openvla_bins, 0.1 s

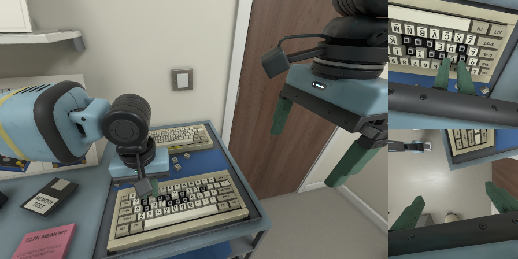R 175 31 252, 0 83 56, -22 -55 80, 110. L -110 154 380, 0 82 57, -99 9 -13, 15. Camera 401, 0 -82 -57

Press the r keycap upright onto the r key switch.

128 128 128 128 128 128 254 120 124 134 129 154 145 58
